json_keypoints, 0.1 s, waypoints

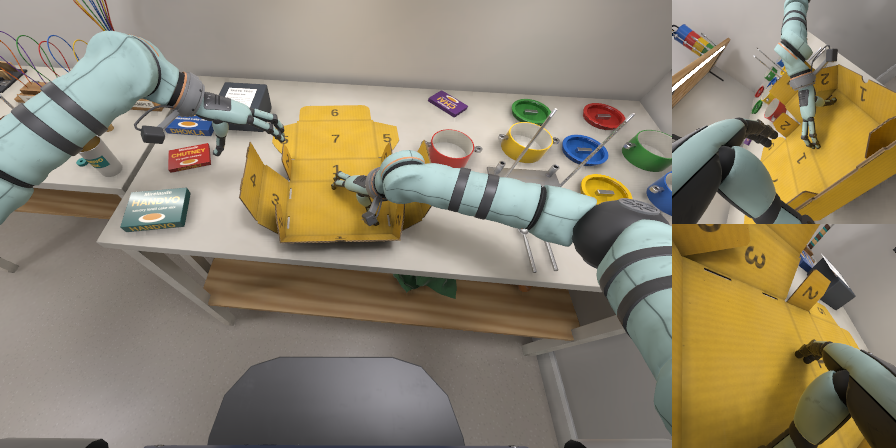R 512 -42 -2, 1 1 -100, 76 65 1, 81, tips 13 -29 91, 17 107 92, 3 110 90. L 529 161 167, 9 -12 -99, -20 97 -13, 81, tips 13 22 96, 18 -100 98, 3 -100 99. Base. Head 0 52. Camera 119 0 551, 53 0 -85, 0 -100 0
{"right": {"points": [511.3, -42.2, 118.3, 474.0, -74.5, -2.1, 550.0, -8.6, -1.3], "thumb": [12.5, -28.9, 90.7], "index": [17.1, 107.0, 91.9], "middle": [3.1, 110.3, 90.0]}, "left": {"points": [518.0, 174.6, 285.4, 518.7, 209.4, 160.0, 538.6, 111.7, 173.4], "thumb": [12.6, 22.2, 96.5], "index": [17.7, -100.0, 97.7], "middle": [3.3, -99.8, 99.3]}, "base": [0.0, 0.0, 0.000], "head": [0.001, 0.906]}

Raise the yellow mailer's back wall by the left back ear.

{"right": {"points": [513.2, -42.0, 106.1, 474.2, -76.4, -13.2, 549.4, -9.6, -14.6], "thumb": [12.5, -15.6, 99.6], "index": [17.0, 98.7, 96.8], "middle": [3.8, 105.3, 93.0]}, "left": {"points": [533.6, 176.3, 283.9, 539.8, 217.0, 160.5, 558.6, 118.6, 170.0], "thumb": [12.7, 17.6, 99.2], "index": [17.7, -87.5, 104.7], "middle": [3.3, -87.8, 105.3]}, "base": [-0.1, -0.2, -0.001]}
